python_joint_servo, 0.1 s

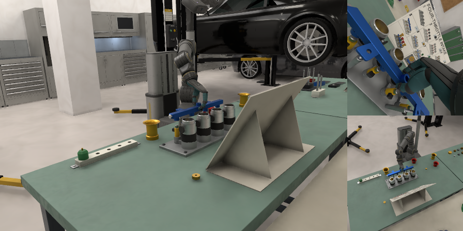R joints 66 1 13 104 31 46 -74, 380 -304 134, 2 -24 -97, 100 1 1, 17, tips 13 23 105, 18 52 106, 4 53 106. Torso joints 430. Base. Camera 1090 -1161 419, -68 68 -28, 71 70 -4
arm.servo_j([1.143, 0.009, 0.232, 1.813, 0.544, 0.804, -1.285])
arm.gripper.move(0.017)
arm.move_thumb(0.013, 0.023, 0.105)
arm.move_index(0.018, 0.052, 0.106)
arm.move_middle(0.004, 0.053, 0.106)
torso.move(0.430)
base.move(0.000, 0.000, 0.000)

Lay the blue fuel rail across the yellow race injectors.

arm.servo_j([1.144, 0.008, 0.232, 1.815, 0.546, 0.804, -1.287])
arm.gripper.move(0.003)
arm.move_thumb(0.014, 0.034, 0.102)
arm.move_index(0.018, 0.044, 0.103)
arm.move_middle(0.004, 0.049, 0.104)
